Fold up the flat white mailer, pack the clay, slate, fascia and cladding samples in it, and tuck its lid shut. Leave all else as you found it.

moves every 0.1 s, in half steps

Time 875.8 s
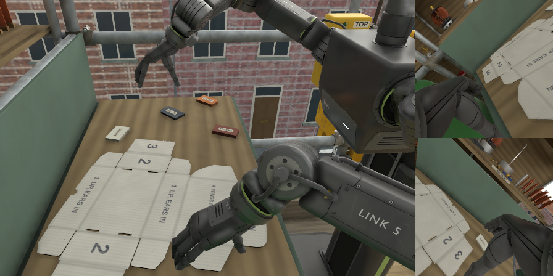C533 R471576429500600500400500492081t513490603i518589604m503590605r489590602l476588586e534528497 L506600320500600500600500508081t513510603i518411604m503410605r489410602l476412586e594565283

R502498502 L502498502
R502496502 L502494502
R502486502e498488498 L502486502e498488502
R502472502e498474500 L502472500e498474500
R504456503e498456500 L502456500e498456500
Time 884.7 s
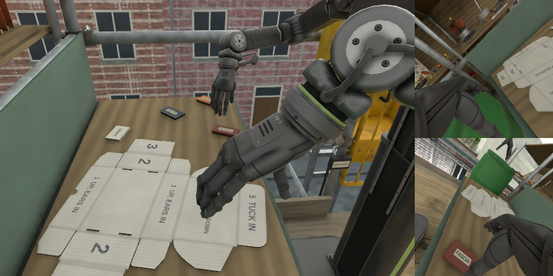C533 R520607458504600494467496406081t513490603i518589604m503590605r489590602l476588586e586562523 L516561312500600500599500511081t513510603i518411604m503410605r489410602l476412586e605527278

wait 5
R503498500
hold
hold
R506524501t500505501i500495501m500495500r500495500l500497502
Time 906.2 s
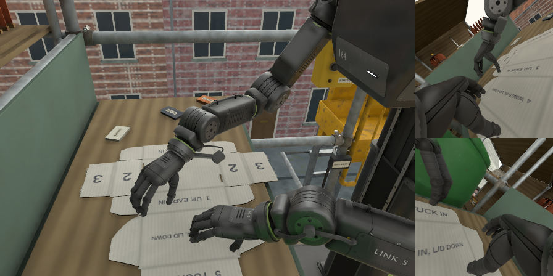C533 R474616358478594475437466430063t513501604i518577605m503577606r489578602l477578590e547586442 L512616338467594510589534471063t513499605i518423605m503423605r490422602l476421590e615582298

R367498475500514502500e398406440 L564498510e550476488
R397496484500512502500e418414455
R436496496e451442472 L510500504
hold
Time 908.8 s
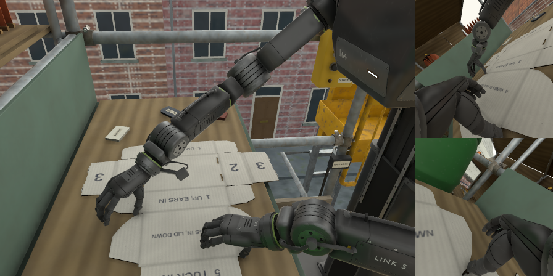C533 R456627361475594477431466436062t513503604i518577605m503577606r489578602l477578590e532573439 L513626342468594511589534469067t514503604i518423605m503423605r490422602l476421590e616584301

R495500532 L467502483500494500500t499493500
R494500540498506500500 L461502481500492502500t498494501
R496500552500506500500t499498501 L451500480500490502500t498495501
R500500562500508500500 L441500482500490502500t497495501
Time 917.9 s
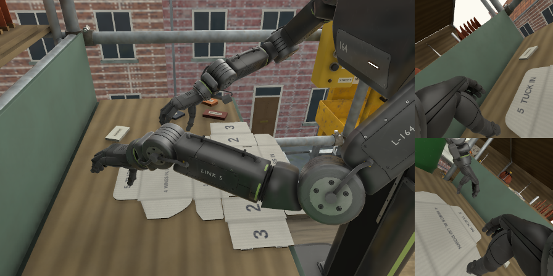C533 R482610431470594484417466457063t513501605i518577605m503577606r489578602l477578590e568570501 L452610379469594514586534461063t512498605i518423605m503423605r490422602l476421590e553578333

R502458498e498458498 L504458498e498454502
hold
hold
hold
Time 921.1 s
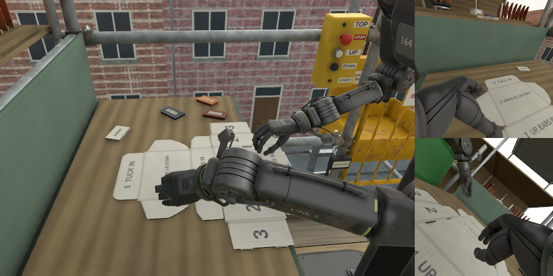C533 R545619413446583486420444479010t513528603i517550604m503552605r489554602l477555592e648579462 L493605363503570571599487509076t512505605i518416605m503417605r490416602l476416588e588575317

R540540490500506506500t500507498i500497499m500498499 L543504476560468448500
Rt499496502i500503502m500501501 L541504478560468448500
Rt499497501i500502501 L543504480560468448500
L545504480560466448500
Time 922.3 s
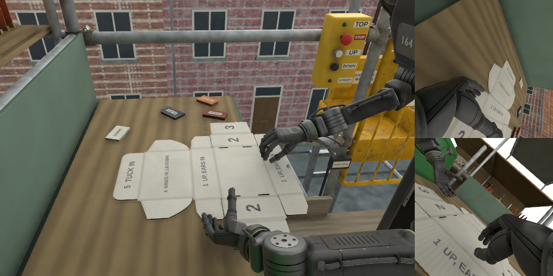C533 R548623412444582487420443481014t512526604i518552605m503552606r489554602l477555592e657578449 L511613356483492598557418503076t512505605i518416605m503417605r490416602l476416588e606584318

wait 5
L500498502
R502500502
hold
hold
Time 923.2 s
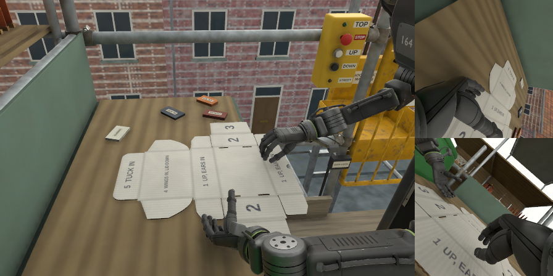C533 R548623412444582487420443481014t512526604i518552605m503552606r489554602l477555592e657578449 L511614356483492598557418503076t512505605i518416605m503417605r490416602l476416588e606584318

hold
R500514502
R498530504
R498536504
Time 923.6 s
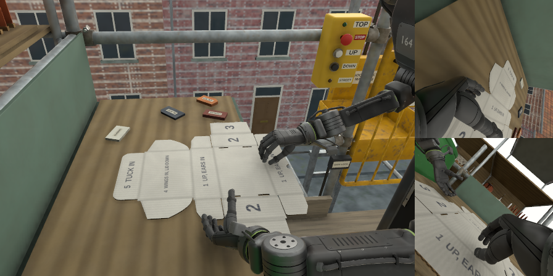C533 R548625412444582487420443481014t512526604i518552605m503552606r489554602l477555592e656578447 L511614356483492598557418503076t512505605i518416605m503417605r490416602l476416588e606584318

R500534502
R502528500
R502528500
R502520500
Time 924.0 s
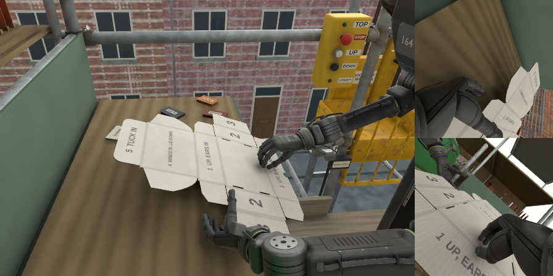C533 R548630412444582486421442481011t512529603i518552605m503552606r489554602l477555592e656578442 L511614356483492598557418503076t512505605i518416605m503417605r490416602l476416588e606584318

Rt501496502
Rt501495502
hold
Rt500495501
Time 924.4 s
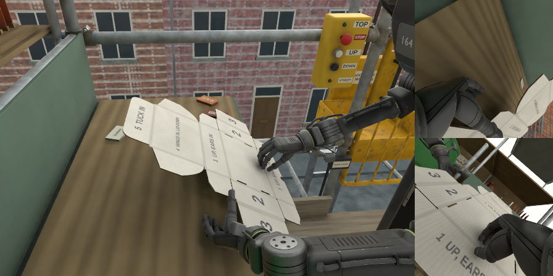C533 R548632412444582487420443481013t513527605i518552605m503552606r489554602l477555592e656578440 L511614356483492598557418503076t512505605i518416605m503417605r490416602l476416588e606584318

hold
L498498508500508500500
Rt500496500 L489498520500522500500
L483498535500536500500e426468491
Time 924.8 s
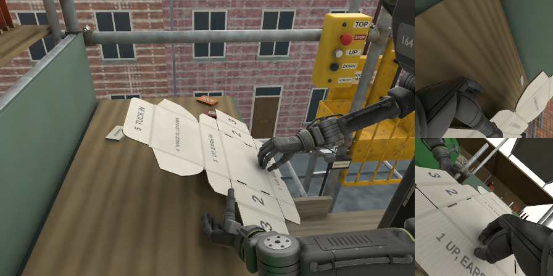C533 R548632412444582487420443481014t513526605i518552605m503552606r489554602l477555592e656578440 L510614358490492599557418499076t512505605i518416605m503417605r490416602l476416588e604583318

L480498549500544500500e404454490
L482498559500546500500e398446498
L483498569500546500500e391438518
Rt499497501 L485498577498542500500e394436536
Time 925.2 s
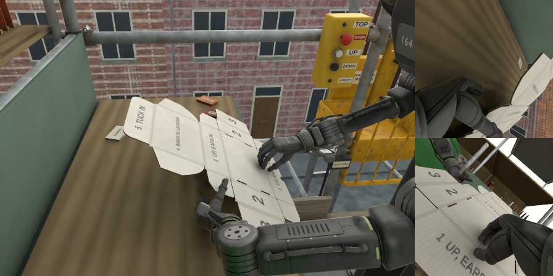C533 R548632412444582487420443481015t513525604i518552605m503552606r489554602l477555592e656579440 L508614368516491598555418483076t512505605i518416605m503417605r490416602l476416588e587575318

L485496581498534500500e404436556
R500496500t499498501 L489496570498524500500
R500488500 L494498544498514502500
R494480498
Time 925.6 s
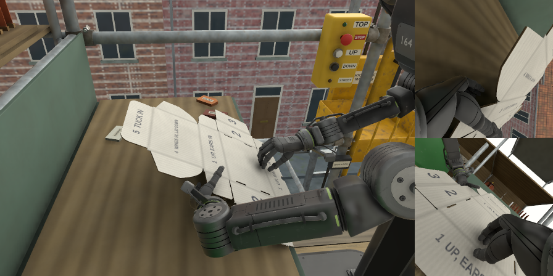C533 R548631412444582487420443481016t513523605i518552605m503552606r489554602l477555592e656578441 L506614378529492595552418477076t512505605i518416605m503417605r490416602l476416588e574566326

R484476497t499500500
R466476495t499501499
R446476496t500502499
R434480495 L504500500498502508500
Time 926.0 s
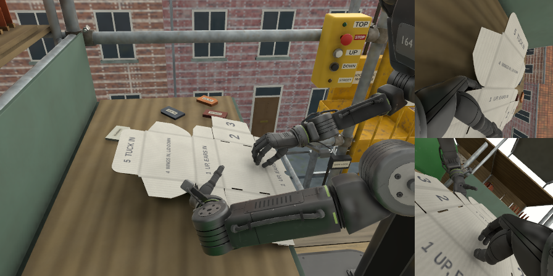C533 R543627412444582487420443481016t512524605i518552605m503552606r489554602l477555592e652581447 L506614378530492595552418477076t512505605i518416605m503417605r490416602l476416588e573565327

R440488496t500502500 L508500500493508522500
R456502496 L514502501491512536500
R476516497t500501500 L518502501488516544500
R486528499 L520504501488516546500
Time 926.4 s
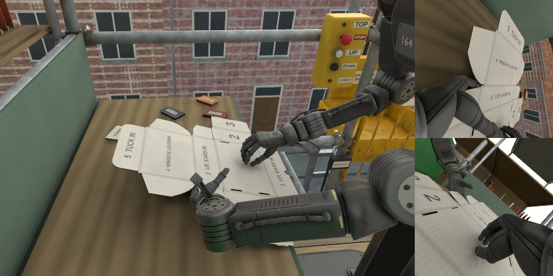C533 R535627411444582487420443481009t513531603i518552605m503552606r489554602l477555592e643584451 L508615378537504593566428477077t512505605i518414605m503417605r490416602l476416588e576568325

R490538500t500497501 L518504501488518548500
R492538502t500492503 L516506501488518548500i500503501
Rt499486505 L516506501488518548500i500505502
Rt498480506 L514504503490514540500i500507502
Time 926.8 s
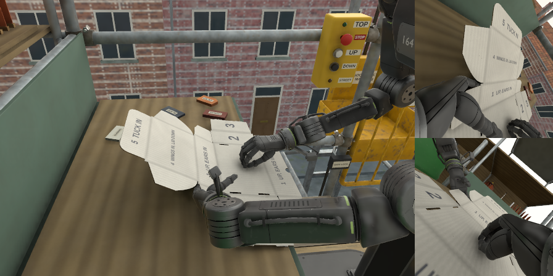C533 R534630411444581486421442481000t515542599i518552605m503552605r489554602l477555592e643584447 L511616378542519589579444475079t512505605i517411604m503417605r490416602l476416588e581571323

Rt497475507 L510500502i501508502
Rt497472507m500501500 L506500502498504512500i501509502
Rt497468507 L502498502
Rt496465507 Li502507502
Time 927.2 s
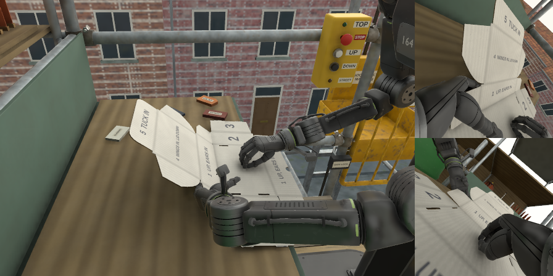C533 R534630411443581486421442481000t515541599i518552605m503553605r489554602l477555592e643584447 L512617378542526587584452474077t512505605i517415605m503417605r490416602l476416588e583573321

R498516500t496462507 Li502508502
Rt496459506
Rt496457505
Rt496455504
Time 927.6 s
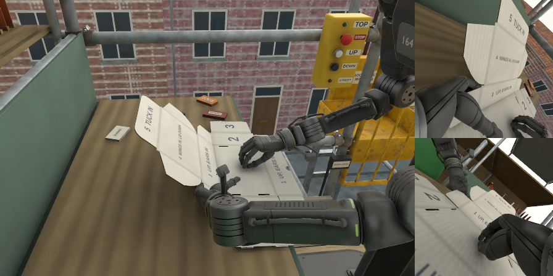C533 R534630410443581486421442481002t514539600i518552605m503553605r489554602l477555592e643584447 L512617378543526587584452474076t512505605i517416605m503417605r490416602l476416588e583573321

Rt497454504
hold
Li503506501
hold
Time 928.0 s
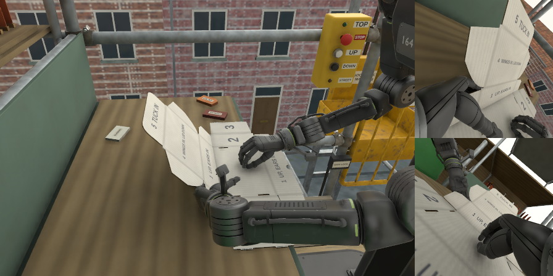C533 R534629410443581486421442481004t513537602i518552605m503553605r489554602l477555592e642585447 L512617378543526587583452474076t512505605i517417605m503417605r490416602l476416588e583573321

Rt498457502
Rt499458502 L506496502500502510500t500506498i503500501m500494500r500494500l500496497
L516494501499506528500i503499501
Rt499459502 L528492501498512546500i502500501m500495500e543522472
L538494500496518560500i501501501
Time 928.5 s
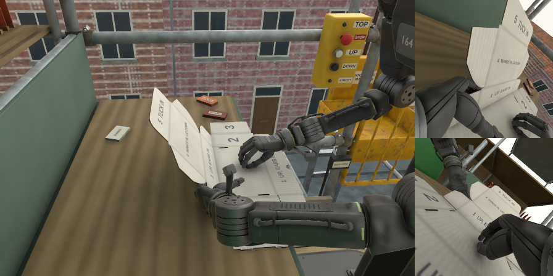C533 R534630410443581486421442481004t514537601i518552605m503553605r489554602l477555592e642585447 L514617378541532585588462472081t512510603i519413605m503411605r489410602l477415587e586575319

Rt499460503 L536496499496516556500
Rt499460504e494502506 L526498501496512538500
Rt499459504e489502524 Li501501500
Re480502541
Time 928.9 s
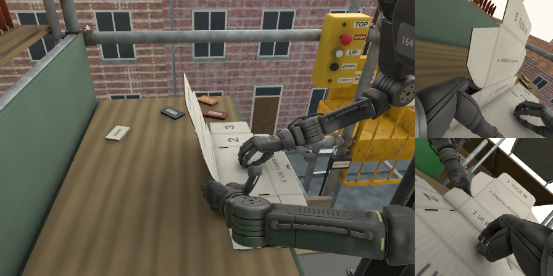C533 R533630410444581486421442481004t514536601i518552605m503553605r489554602l477555592e641585449 L518616377538544581592483466081t512511603i519413605m503411605r489410602l477415587e593578316

Rt499457503e472500557
R504516504500502504500e478500539 L510500500497504514500i500499500
R506516506498502512500t499456503e487500521 L524504501495510536500
R508516504497500520500t499457504e485498525 L534508499494516556500i500498500
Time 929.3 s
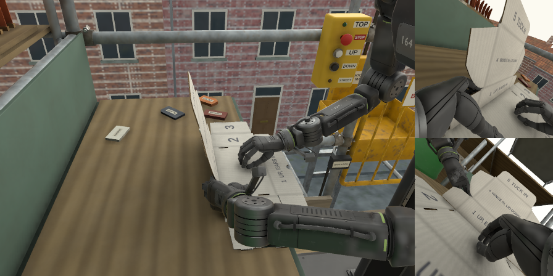C533 R533630411441580486422440482004t516536601i518552605m503553605r489554602l477555592e638584457 L519617377536548580593490464081t512511603i518412604m503411605r489410602l477414587e594578315

R510516502495498524500e468496543 L536516499499518568500
R510516500495498528500 L530520499501522566500
R510516502493498528500t497457502 L524520499504528556500
R510516502495498528500t496458501 L520520497496528548500
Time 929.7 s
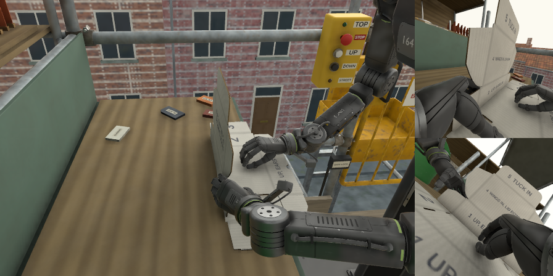C533 R534629411430570484432428485005t516535602i518552605m503553605r489554602l477555592e633584464 L524620377526560576585522453081t512511603i517408603m503411605r489410602l477414587e600581316

R510516502495496528500 L522518499488522546500i501504502
R510516500497496522500t495459502 L524516501476512549500i502505502
L528514505464500553500i501507503
R508518502t495461501 L530512509454496552500
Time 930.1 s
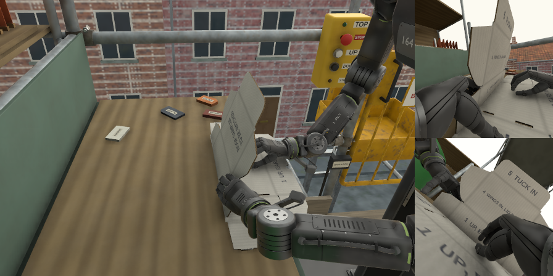C533 R534628411421559481443419487007t515533603i518552605m503553605r489554602l477555592e627583468 L527623376514573567573538443081t512511603i518408603m503411605r489410602l477414587e605583316

L528510511448498548500i501507503
Rt495462501 L524508511448502542500i501507503
L520508511453506534500
Rt494462501 L516508509461506524500
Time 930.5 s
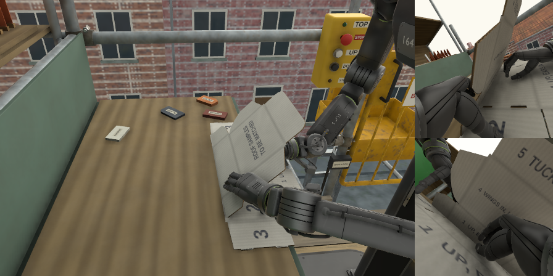C533 R534629411421558481443419486007t515533603i518552605m503553605r489554602l477555592e627583468 L530624376493590543563538432081t512511603i518413605m503411605r489410602l477413587e612583311

L510508508469504517500i500503501
Rt494461501 L508512506480504509500i501502501
L506516506
L504518504i503503501
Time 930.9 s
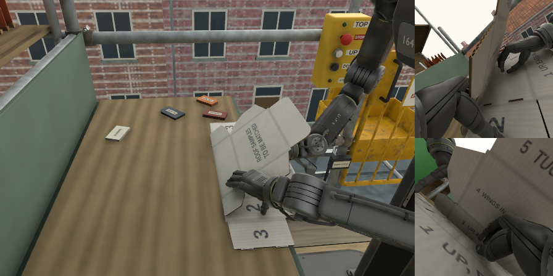C533 R534629411421558481443419486007t514533603i518552605m503553605r489554602l477555592e627583468 L531625376485594532559534427081t512511603i516410604m503411605r489410602l477413586e614583311

L502520504
Rt494460501 L502520504t501499501i504505502
Li504506502
hold
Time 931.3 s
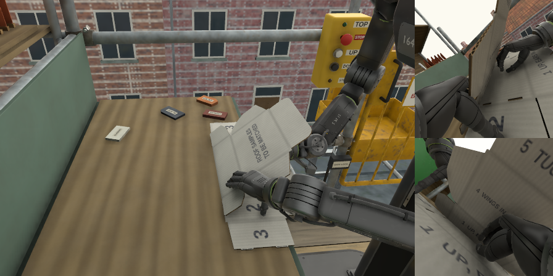C533 R534629411421558481443419486007t514533603i518552605m503553605r489554602l477555592e627583468 L530625376485594531558534426081t513511603i516409603m503411605r489410602l477413586e613583311

R504516504500500498500 L502518506i505507503
hold
Lt500499500
Li504508503
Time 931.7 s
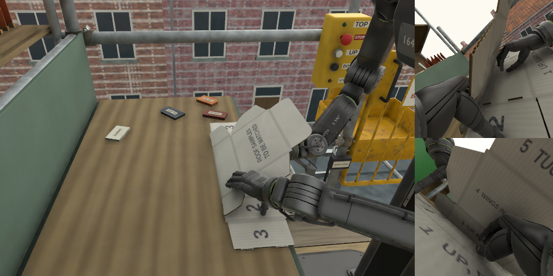C533 R534628411421558481443419487007t514533603i518552605m503553605r489554602l477555592e627583468 L530625376485594531559534426081t513511603i517409603m503411605r489410602l477413586e613583311

hold
Li504509503
hold
Li505509503
Lt499497500i505510503
hold
Rt493461501 Lt499496501
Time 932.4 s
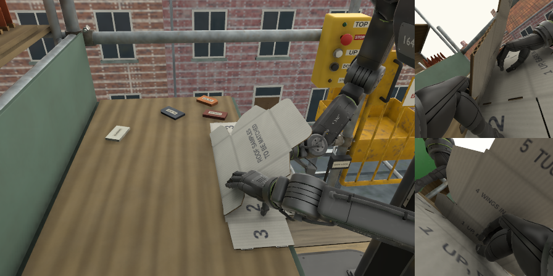C533 R534628411421558481443419487007t514533603i518552605m503553605r489554602l477555592e627583468 L530625376485594531559533426081t513511602i518409603m503411605r489410602l477413586e613583311

L504518506t499495502i504511504
Lt499494502
Lt499493502i504512504
hold
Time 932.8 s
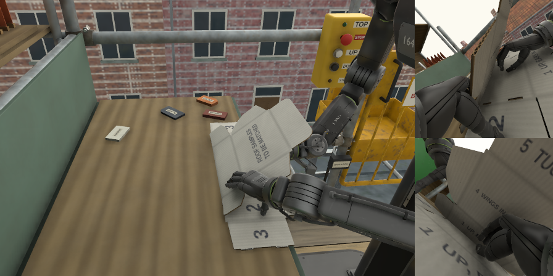C533 R534628411421558481444418487007t514533603i518552605m503553605r489554602l477555592e627583468 L530625376485594531559533426081t513511603i518409604m503411605r489410602l477413586e613583311

L504518506498502498500t499494501i504513504
Lt499495501
hold
Lt499496500
Li503513504
L504518506
Lt500497501
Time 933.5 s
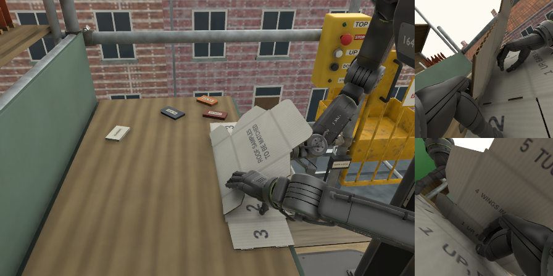C533 R534628411421558481443419487007t514533603i518552605m503553605r489554602l477555592e627583468 L530625376485594531559534427081t512508603i518410604m503411605r489410602l477413586e613583311

hold
Li503513504
hold
Li503513504
Lt501499500
hold
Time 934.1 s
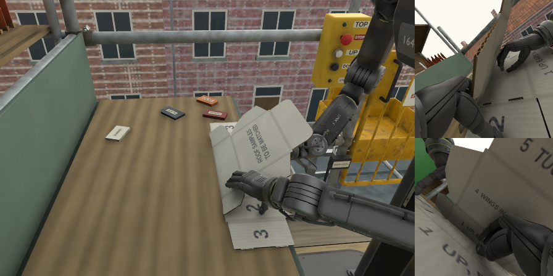C533 R534628411421558481443419487008t514533603i518552605m503553605r489554602l477555592e627583468 L530625376485594531559534427081t512508603i518411604m503411605r489410602l477413586e613583311

hold
Rt493462501
hold
Lt501498501
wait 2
Lt502499500
Rt493463501 L504516504
L506510504
L506504504500502494500
L502500502508500490500t501500500
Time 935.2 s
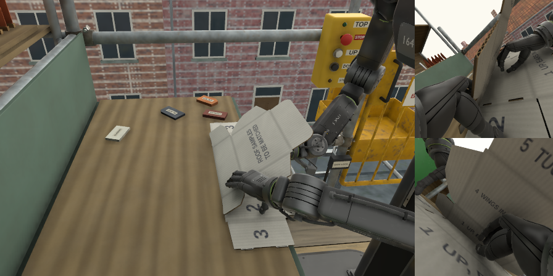C533 R534628411421558481443419487007t514533603i518552605m503553605r489554602l477555592e627583468 L530625376485594532559534427081t514507603i518412605m503411605r489410602l477413586e613583311

Rt493464501 L498500500521498485500t499503500
L494498498533496477500
L488498496545498466500i503509502
Rt492464501 L480496491554502454500i502507501
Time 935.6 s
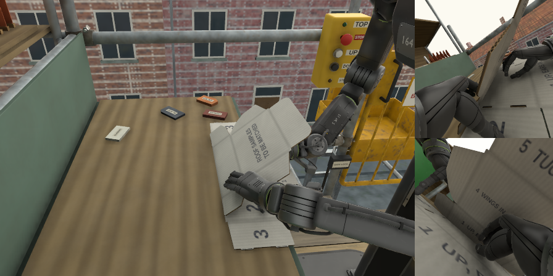C533 R534629411421558481443419487007t515533603i518552605m503553605r489554602l477555592e627583468 L530624377495588546564539434081t513510603i520417606m503411605r489410602l477413586e612583311

L472490491556504444500i501504501
Rt492465501 L468486495555500436500i501500500
L468480499543492434500i501496499
L472478505525478437500i500494498
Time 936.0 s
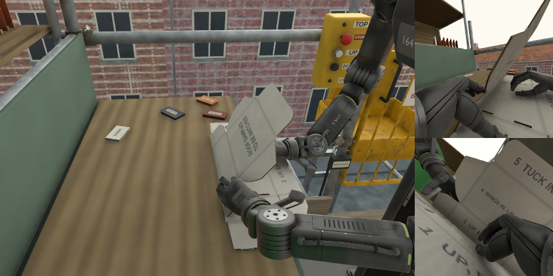C533 R534629411421558481443419487007t514533602i518552605m503553605r489554602l477555592e627583468 L526622376521567571577534446081t513510603i521421607m503411605r489410602l477413586e602581315

Rt492464502 L474478507509470436500i500492498
L472478507501470432500i499492497
R506516504t492463501 L468480505501476430500i499492497
L466484505503480430500i498495498
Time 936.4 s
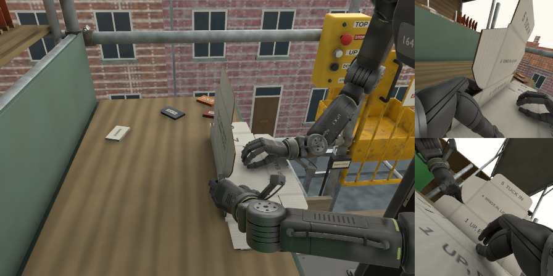C533 R534628411421558481443419487007t514533603i518552605m503553605r489554602l477555592e627583468 L522618377533553578591503460081t513510603i520414605m503411605r489410602l477413586e597579314

R504508504502500492500 L466490491504480440500i498496499
R504492504505500482500t492463501 L473494465504480462500
R502480506509498474500 L480498445503480482500
R502476508509494472500 L490498444500482496500
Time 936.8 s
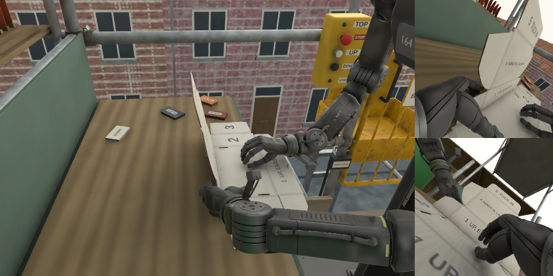C533 R534627411424563482439422486013t513528604i518552605m503553605r489554602l477555592e631583467 L517616374537542583593480469081t513510603i518411604m503411605r489410602l477413586e593577313

R500482510509492474500e554500464 L498498452500484500500
R497490514509492476500t495477499e546502456 L500498460500486500500
R491490514509490478500t497483499 L498498462500484500500
R483488517509484476500t497487499 L502496462500480500500
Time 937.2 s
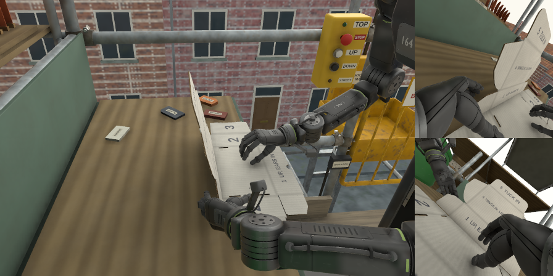C533 R533624413437576483427435479028t510512606i518552605m503553605r489554602l477555592e639583462 L516616365529541586595479478081t513510603i518411604m503411605r489410602l477413586e597577309

R477490523511478468500t498492499 L505494464500472500500
R473498531516474459500t499500500 L509492466500468500500
R474506539520470451500t504517500 L513490467500464500500
R474508543522470449500t504520500 L513492469500470502500
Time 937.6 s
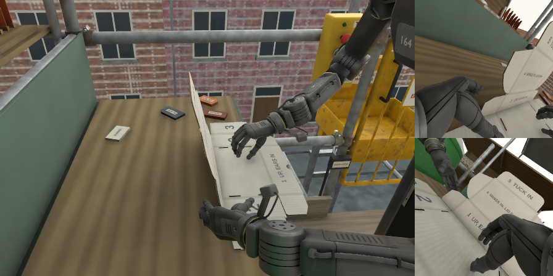C533 R529624416455587482420451465032t509509606i518552605m503553605r489554602l477555592e617575485 L516615359514542590598479495081t513510603i518410604m503411605r489410602l477413586e605578304

R474504541522472453500t504517499 L511494478500480502500
R481502535518478463500
hold
R496498510502494488500
